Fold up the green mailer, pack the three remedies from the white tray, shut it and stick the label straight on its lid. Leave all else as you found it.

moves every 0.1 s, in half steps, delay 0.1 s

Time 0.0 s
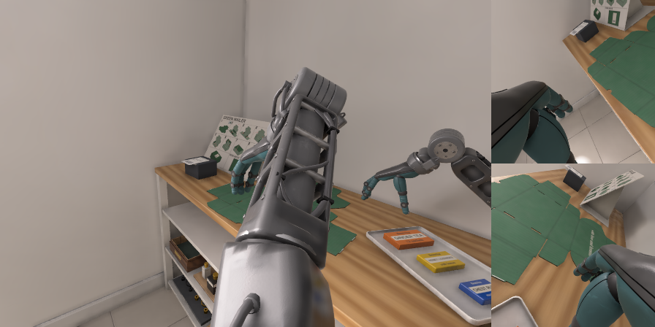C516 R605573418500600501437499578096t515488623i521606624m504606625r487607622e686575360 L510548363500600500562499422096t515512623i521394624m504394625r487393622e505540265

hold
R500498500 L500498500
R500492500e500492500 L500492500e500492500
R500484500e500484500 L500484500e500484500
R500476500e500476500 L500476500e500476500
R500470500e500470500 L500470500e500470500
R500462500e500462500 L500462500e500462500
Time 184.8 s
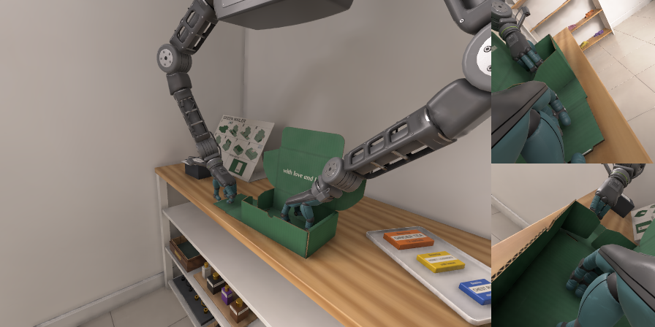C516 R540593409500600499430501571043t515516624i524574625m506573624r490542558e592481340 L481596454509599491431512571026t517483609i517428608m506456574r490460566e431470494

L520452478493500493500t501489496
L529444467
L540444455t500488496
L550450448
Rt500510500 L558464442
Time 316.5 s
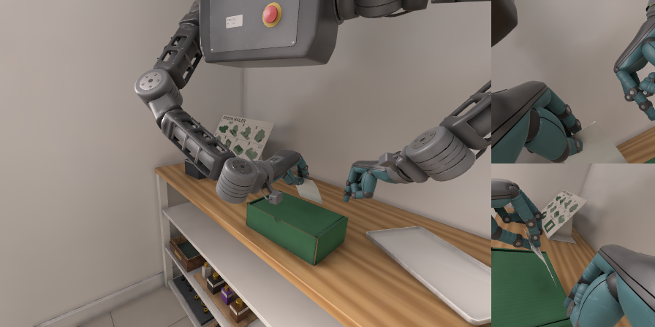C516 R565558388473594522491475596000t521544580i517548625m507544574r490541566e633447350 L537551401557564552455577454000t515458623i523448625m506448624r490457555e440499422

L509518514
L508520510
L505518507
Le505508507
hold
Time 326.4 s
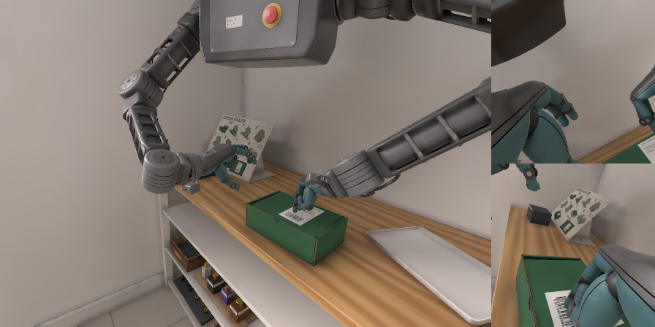C516 R537569396473594522491475596000t521544580i517548624m507544574r490541566e612468336 L498549403558564550453576455077t515499625i524406626m506408626r490460566e419499441

R555436450e576430541 Li500495499
R557438449 Lt500503499
R558438450500500500500
R555438448
R551442452
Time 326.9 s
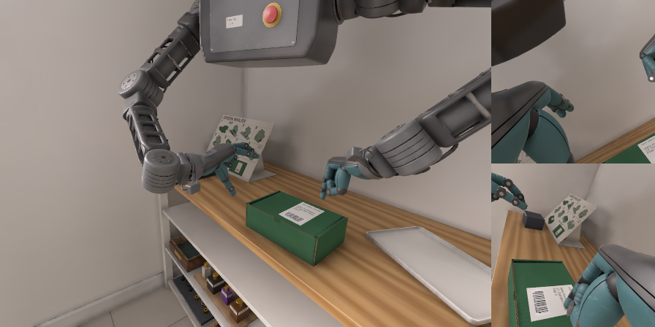C516 R550553384473594522491475596000t521544580i517548624m507544574r490541566e629451346 L498548403558564550453576455096t515512623i523394624m506394626r490460566e419499441

R534462468
hold
hold
hold
hold
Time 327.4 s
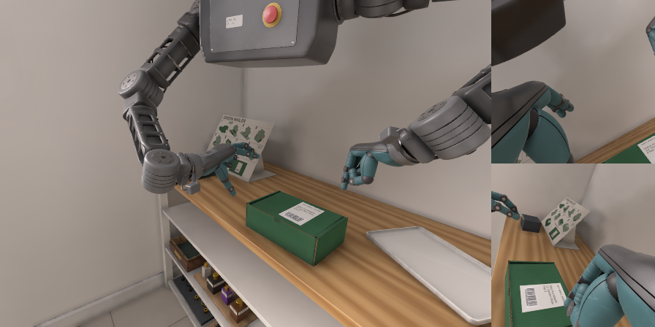C516 R557545378473594522491475596000t521544580i517548624m507544574r490541566e635443353 L498549403558564550453576455096t515512623i523394624m506394626r490460566e419499441

Rt500500502i500503501m500500501
R500500500t499499515i499517504m499500512r500499505
Rt497483537i500538504m498511533r500500524
Rt495455540i502547499m498541546r498527550
Rt495449525i504534497m498554536r497554549
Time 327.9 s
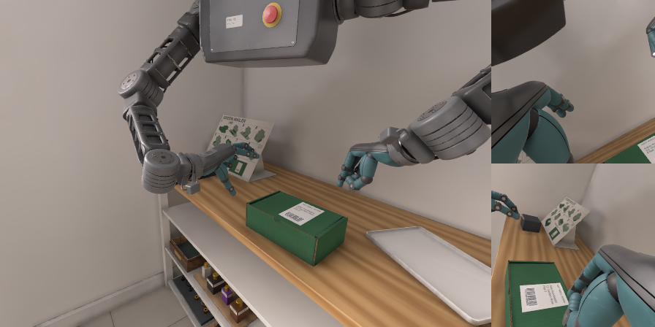C516 R557545378473594522491475596011t519537609i516576629m505549600r490539584e635443353 L498548403558564550453576455096t515512623i523394624m506394626r490460566e419499441

Rt497462506i504522495m500543515r498563526
Rt499482498m500522501
Rm500512499r500518498
hold
hold
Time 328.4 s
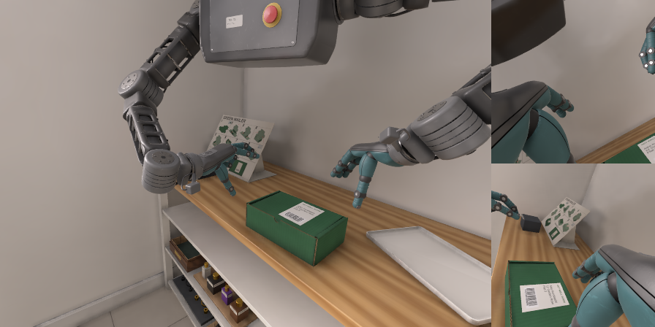C516 R557545378473594522491475596096t515488623i521601626m504604625r487606622e635443353 L498548403558564550453576455096t515512623i523394624m506394626r490460566e419499441

hold
hold
hold
hold
hold
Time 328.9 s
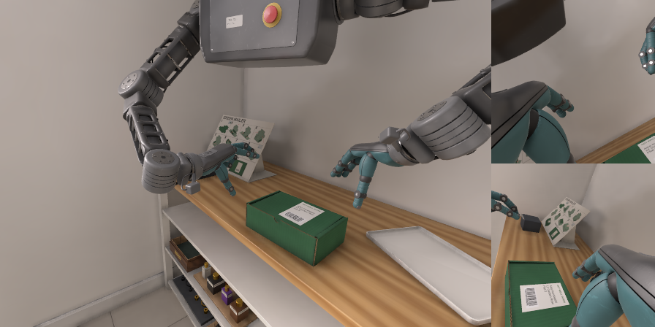C516 R557545378473594522491475596096t515488623i521601626m504606625r487607622e635443353 L498548403558564550453576455096t515512623i523394624m506394626r490460566e419499441

hold
hold
hold
hold
hold
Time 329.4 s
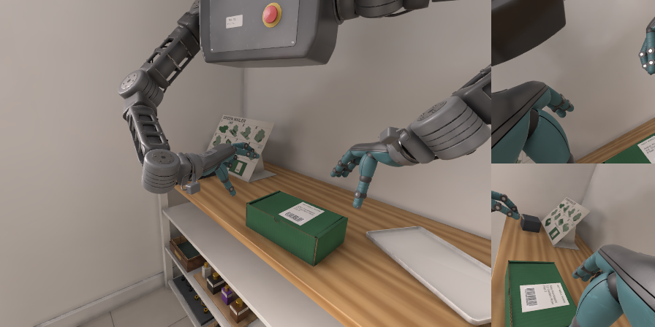C516 R557545378473594522491475596096t515488623i521601626m504606625r487607622e635443353 L498548403558564550453576455096t515512623i523394624m506394626r490460566e419499441

done
